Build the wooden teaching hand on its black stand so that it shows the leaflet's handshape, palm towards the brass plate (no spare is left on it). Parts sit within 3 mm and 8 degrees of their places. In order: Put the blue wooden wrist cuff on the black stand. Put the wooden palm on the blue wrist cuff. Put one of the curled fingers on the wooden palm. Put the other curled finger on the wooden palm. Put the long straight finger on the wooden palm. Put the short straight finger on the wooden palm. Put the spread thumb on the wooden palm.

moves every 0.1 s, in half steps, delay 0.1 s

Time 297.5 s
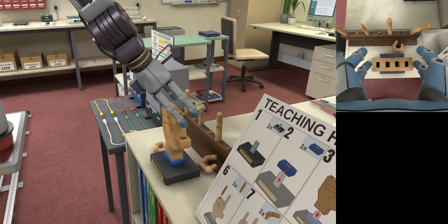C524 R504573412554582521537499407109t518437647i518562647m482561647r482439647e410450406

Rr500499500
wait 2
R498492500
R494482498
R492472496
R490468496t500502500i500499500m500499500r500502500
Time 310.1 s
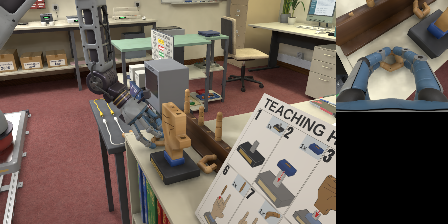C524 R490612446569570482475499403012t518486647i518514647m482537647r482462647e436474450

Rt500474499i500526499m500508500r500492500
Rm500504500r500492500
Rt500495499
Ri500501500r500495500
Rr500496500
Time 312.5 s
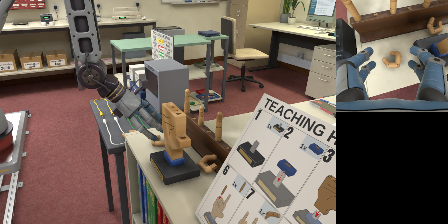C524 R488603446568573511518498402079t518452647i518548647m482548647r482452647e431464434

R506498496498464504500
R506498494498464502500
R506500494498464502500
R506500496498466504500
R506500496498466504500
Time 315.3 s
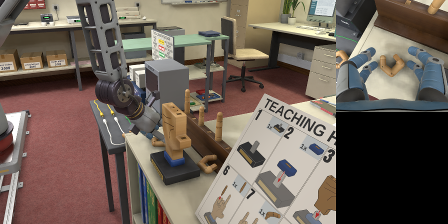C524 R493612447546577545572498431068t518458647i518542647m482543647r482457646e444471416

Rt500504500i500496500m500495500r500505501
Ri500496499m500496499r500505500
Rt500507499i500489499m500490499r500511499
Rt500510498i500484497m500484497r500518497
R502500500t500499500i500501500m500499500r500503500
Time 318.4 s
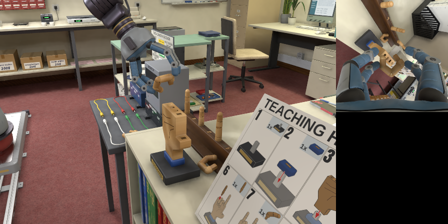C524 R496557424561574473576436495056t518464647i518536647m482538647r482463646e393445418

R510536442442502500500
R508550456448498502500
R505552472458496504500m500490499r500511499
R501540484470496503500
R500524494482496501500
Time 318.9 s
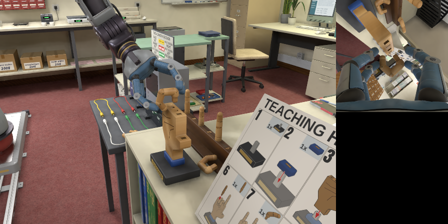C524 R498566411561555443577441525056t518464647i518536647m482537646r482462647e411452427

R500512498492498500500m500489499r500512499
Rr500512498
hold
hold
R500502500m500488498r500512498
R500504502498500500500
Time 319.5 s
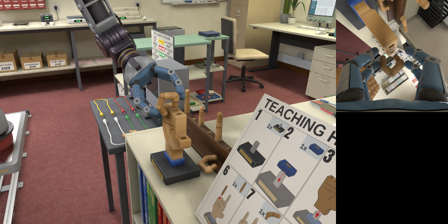C524 R498569411562552441576442529056t518464647i518536647m482538647r482463647e416454429

R500506502m500487498
R502510502498500498500
R502512500
R500514500m500487498r500513498
R498512500m500486498
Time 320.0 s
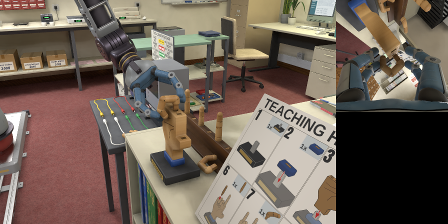C524 R498571411562551440576442530056t518464647i518536647m482538647r482463647e419456431

R500516500
R500516500
R500516500
R500512500m500485498
R500510500
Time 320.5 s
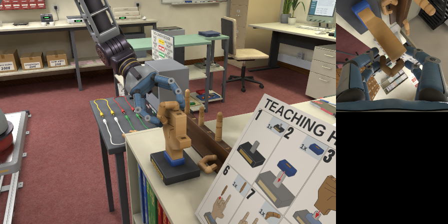C524 R498575411562551440576442530056t518464647i518536647m482538647r482463647e422458432

hold
Rr500514498
Rm500484498
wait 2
Rt500496500i500504500m500488498r500510498
Rt500493500i500507500m500492499r500506499
Rt500490500i500510500m500496499r500501499
Rt500493500m500498499r500500499
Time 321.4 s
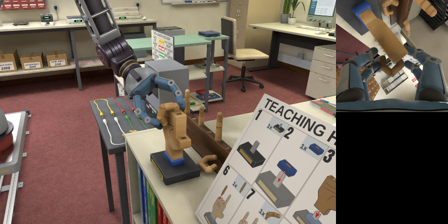C524 R498576411562551440576442530065t518459647i518540647m482538647r482463646e423458433

Rm500499499r500499500
Rm500501500r500498500
Rm500502500r500496501
Rm500503500r500495500
Rm500505500r500494500
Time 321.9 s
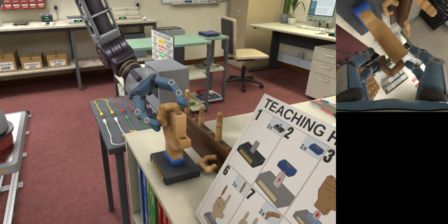C524 R498576411562551440576442530076t518454647i518546647m482539646r482460646e423458433

Rm500506500
hold
hold
hold
R498492502
R494484506
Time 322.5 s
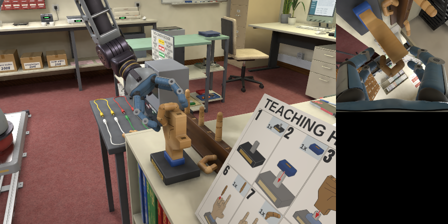C524 R498576411562551440576442530076t518454647i518546647m482545646r482454646e423458433

R488474508
R486468511500502502500t500502500i500499500m500498500r500502500
R488458510502506504500i500498500m500497500r500503500
R496452510504512506500t500506500i500491500m500491500r500509500
R504438506510520512500t500501500i500498500m500499500r500501500
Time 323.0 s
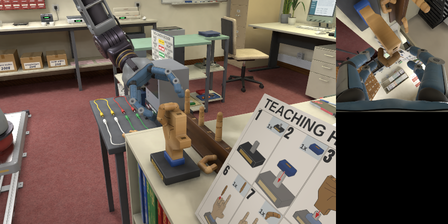C524 R496568413560552439577443528075t518455647i518546647m482544646r482455646e415454431

R514430503515528515500
R530422499521536517500
R546428496527540519500
R560454494529542519500
R570490491531542519500
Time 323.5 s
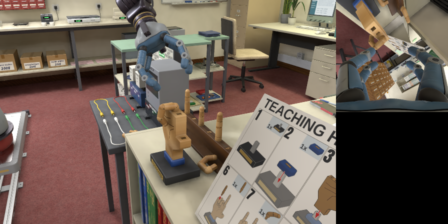C524 R501550414535569436588452497071t518456647i518543647m482543646r482457646e409450425

R572530489531544515500
R566558487530544511500
R554584490532542509500
R540594488534542505500
R530602491534542501500
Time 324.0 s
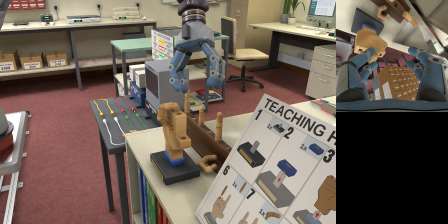C524 R517560412501588453582473450071t518456647i518544647m482543646r482457646e434464423

R524604491534542499500
R516604493534542497500
R512604494534542495500
R506594494530538493500
R502580496524532493500
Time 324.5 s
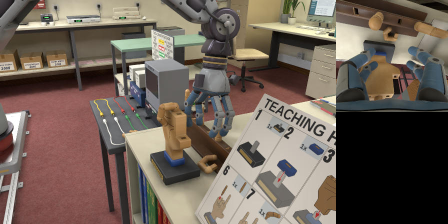C524 R523588411489598485554494416071t518456647i518544647m482543646r482457646e450477415

R500556498518524493500
R500538498512514494500
R500516498506506496500
hold
hold
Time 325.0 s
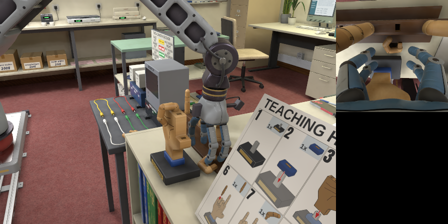C524 R524602410492600502537504407071t518456647i518544647m482543646r482457646e454482409

hold
R498508500
R498518502
R498528502
R498534500500502500500t500502500i500498500m500498500r500502500
R498534500t500501500
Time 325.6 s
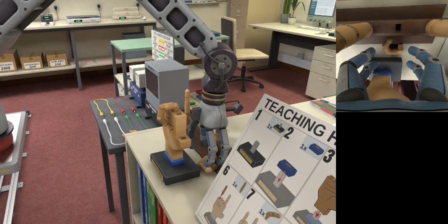C524 R523605411492600502537505407071t518456647i518544647m482543646r482457646e455483410

R498528500t500505500i500493500m500492500r500508500
R498520500t500501500i500499500m500499500r500501500
R500510500t500502500i500498500m500497500r500503500
Ri500501500m500502500r500499500
hold
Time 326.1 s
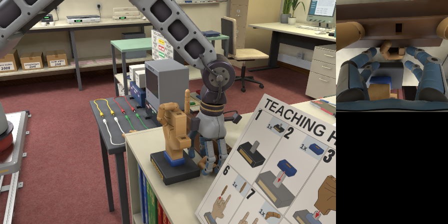C524 R523612410493600502536504407064t518459647i518540646m482539646r482461646e457486409

R500504500
Rt500503500i500496500m500496500r500504500
Rt500505500i500495500m500495500r500505500
Rt500505500
Rt500505500m500495500r500505500
Rt500505500i500495500m500495500r500504500
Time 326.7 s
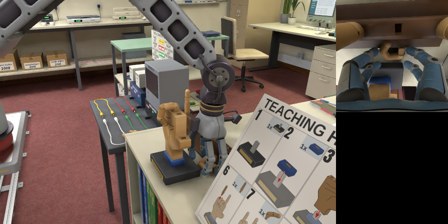C524 R523612410493600501536504407058t518464647i518538646m482536646r482465646e457486409

Ri500495501
R498504502r500502500
Rt500501500i500500501
Rt500505499i500493499m500494499r500506499
Rt500509498i500486498m500488498r500512498
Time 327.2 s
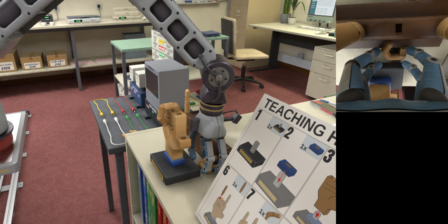C524 R523612410493600501536504407054t518468647i518538646m482531646r482468646e457486410

Rt500512497i500482497m500485496r500516496
Rt500509498i500485498m500491498r500510498
R500500500t500508499i500487499m500497500r500503500
R500496500t500505500i500490500m500504502r500496502
R500488500t500504500i500492500m500506502r500494502
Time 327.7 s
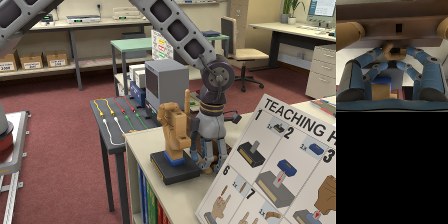C524 R523612411493600501536504407051t518470647i518537646m482519644r482482644e457486410

R500482500t500504499i500494499m500506501r500494501
R500480500t500504499i500495499m500505501r500494501
R500484500t500503499m500504501
R500488500i500496500m500503501r500496501
Rm500503500
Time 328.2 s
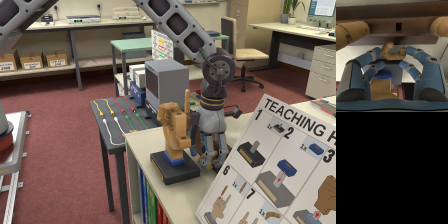C524 R523608411492600502536504407052t518469647i518537646m482526646r482474646e456484409

Rm500502500
Rt500502500i500496500
Rr500499500
R500494502500500502500i500497500
R498482506
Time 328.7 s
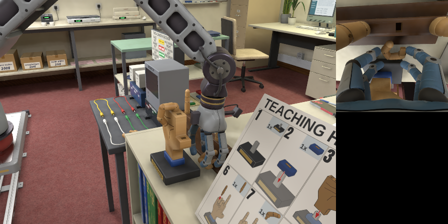C524 R523607411492600502536505407053t518469647i518537647m482528646r482472646e455484410

R497466514498500504500m500501500
R493448522496500506500
R487434531494498508500
R482418541494498508500
R474416549494500510500
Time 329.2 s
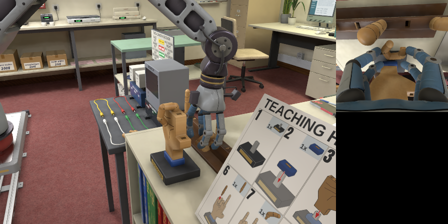C524 R520594416487599499537504407053t518469647i518538647m482529646r482472646e452479413

R464418555494500510500
R456430560494500510500
R446440564494500512500
R439460566494498512500
R433478567494498510500
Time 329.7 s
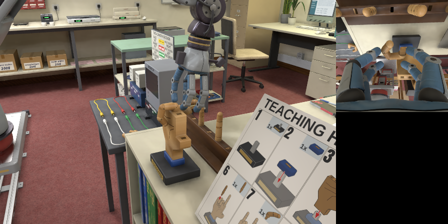C524 R508575432478597493537502407053t518469647i518538647m482529646r482472646e441469421

R430502563494500510500
R430526555494500512500
R436550545494500512500
R445572532494500512500
R457586516496500510500
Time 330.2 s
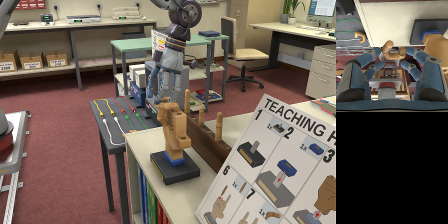C524 R490581446469594487538500407053t518469647i518538647m482529646r482472646e436466430

R468594503496500510500
R480590495494498510500
R488582490494498508500
R494564488498500504500
R498550490498500502500
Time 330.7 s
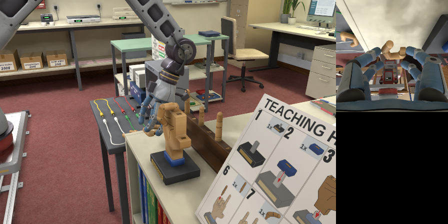C524 R483604446461590483538499408053t518469647i518538647m482529646r482472646e446477436

R502536494498500502500
R502526498
R500518498
R498514500
R500508500
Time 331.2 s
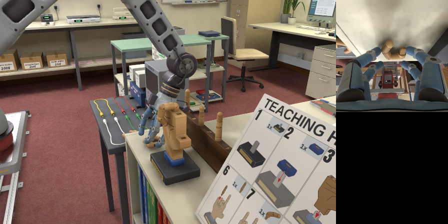C524 R483612445459590482538499408053t518469647i518538647m482529646r482472646e451483437

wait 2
Rt500502499
Rt500501500i500499500
Rt500499500i500501500
Rm500501500r500499500
Rt500499500i500501500m500502500r500498500
Rt500498500i500502500
Rt500496500i500503500m500504500r500496500
Rt500491500i500507500m500508500r500491500
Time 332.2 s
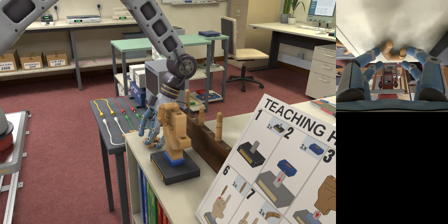C524 R483613445460590482538499408056t518467647i518539647m482530646r482470646e451484437

Rt500488499i500509500m500511500r500488500
Rt500489499i500506499
Rt500496499i500502499
Rt500501500i500499500r500498500
Rt500503500i500498500
Ri500497500
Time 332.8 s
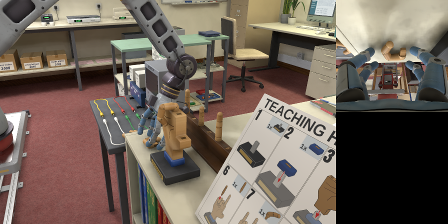C524 R483613445460590482538499408074t518456646i518546646m482541646r482458647e451484437

Ri500497500
Ri500497500
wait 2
R502492502i500499500
R504482502
R506472502
R506466502502500500500t500499500i500501500m500503500r500498500
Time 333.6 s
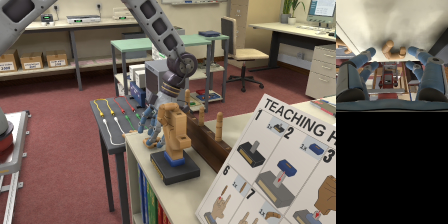C524 R483611445460590482538499408069t518457646i518543646m482541646r482458647e451483437

R506468502506504496500t500495500i500505500m500506500r500494500
R504476500512512492500
R500486498521520485500
R498494496527526477500
R496496494529532471500
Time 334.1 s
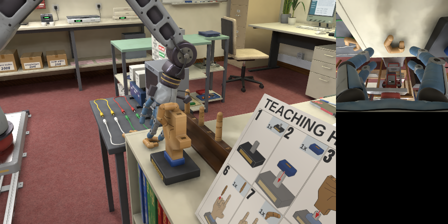C524 R485604446465593494531505405078t518453646i518547647m482547646r482453647e446476432

R494498496527538467500
R494496496521538463500
R494498496514536461500
R494498496504532462500
R494498498497528464500
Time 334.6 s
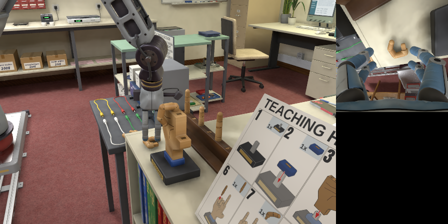C524 R484603445498598521503521402079t518453646i518547646m482547646r482452647e434464422

R494498500491524464500
R494498500485522467500
R494498500485520469500
R496500502489516470500
R496502500489514472500
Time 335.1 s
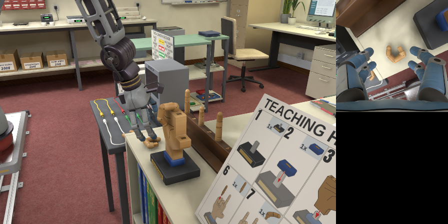C524 R484603445533594509487514402079t518453646i518547646m482547646r482452647e425458427

R496502502485512471500
R496500500481512469500
R496502500479510473500
R496502500479506479500
R498502502483504485500
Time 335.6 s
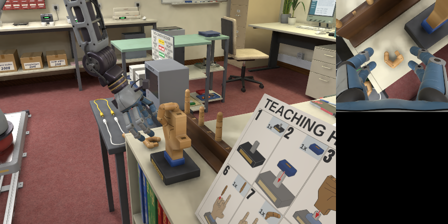C524 R483603444557582491478505403079t518453646i518547646m482547646r482452647e425461438

R500500502490502490500
R500502500
R500500500
hold
hold
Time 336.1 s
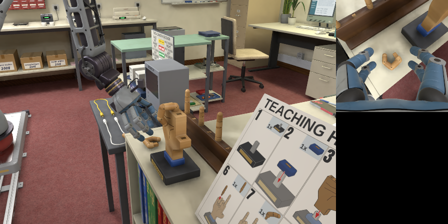C524 R483603444563576483476498403079t518453646i518547646m482547646r482452647e426463443

R502508500
R506516498
R510526498
R512530498t500503500i500498500m500497500r500502500
R512532496i500497500m500496500r500503500
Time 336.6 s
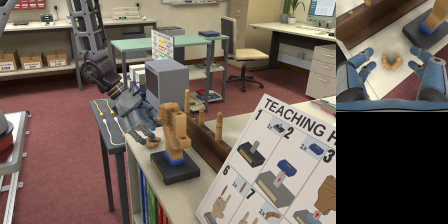C524 R485607444563576483476498403079t518453646i518547646m482547646r482452647e429466444

R510526496t500507500i500491500m500490500r500509500
R506518498t500501500i500498500m500499500r500502500
R504510500
hold
hold
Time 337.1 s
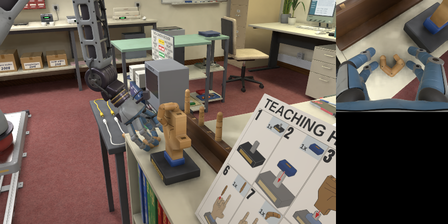C524 R487612443563576483476498403071t518456646i518543646m482543646r482458646e435471446

Rr500497500
Rt500502500i500498500m500498500r500501500
Rt500505500i500495500m500495500r500505500
hold
R500502500t500505500i500495500m500495500
Rt500501500i500498500m500498500r500502500
R500502500498500500500t500505500i500493500m500493500r500508500
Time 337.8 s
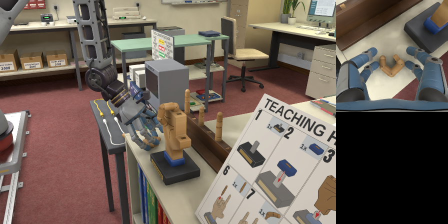C524 R487612443563576484476498403062t518461646i518539646m482539646r482460646e435471446

Rt500509499i500487498m500487499r500514499
Rt500512498i500482497m500482497r500519497
Rt500499500i500503500m500499500r500503500
R500498498t500495501
R500492498i500511502r500503501
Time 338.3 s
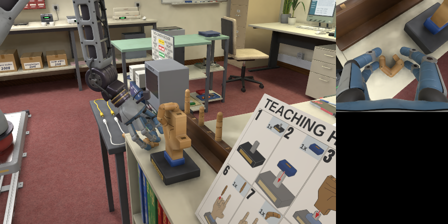C524 R487612443563576483476498403043t518469645i518528645m482537646r482461646e435471446

R500484500r500504501
R498480500m500498500r500505500
R500482500m500497500
R500486500r500505499
Rm500496500
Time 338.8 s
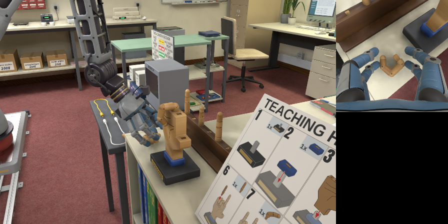C524 R487608443563576483476498403055t518464646i518536647m482539647r482462647e432468444

R500498500m500495500r500505500
Rr500505500
Rm500494500r500506500
R500498500m500494500r500506499
R500492500498496506500
R502482500494490512500m500493499r500506499
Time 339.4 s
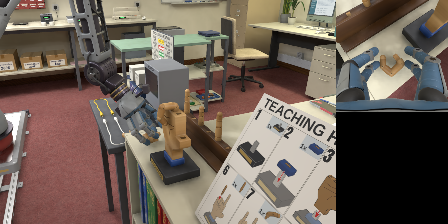C524 R487607443562576483477497403056t518464646i518536647m482539647r482463647e431467444

R504468498491480518500r500506499
R502460496487474523500m500492499
R502462496487474523500m500492499r500507499
R502468498487476521500m500492499
R502470496489478518500
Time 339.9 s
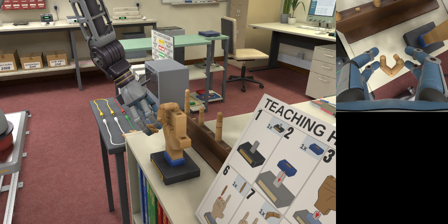C524 R487599442551585486498485401056t518464646i518536647m482538647r482463647e423459436

R504468498489480516500m500491499
R504468496487480517500r500508499
R502468496483478517500
R502468494483476517500m500490498
R502468496483476519500
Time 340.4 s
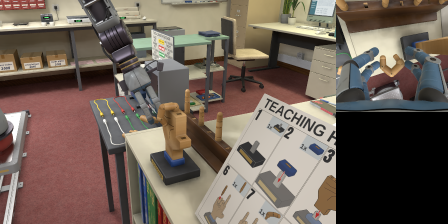C524 R487590441540590483520473406056t518464646i518536647m482538647r482463647e416454431

R506460492477470521500r500509498
R506448488467460523500
R507440482461456524500m500490499
R509440478459454524500r500510499
R511446472455454520500
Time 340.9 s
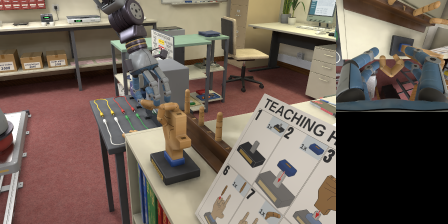C524 R489575437529590468560456433056t518464646i518536647m482537646r482462646e411452429

R511450468453454514500r500511499
R512456461452454510500
R516464453452454506500
R516482449454456502500m500489499r500512499
R514498449454456498500
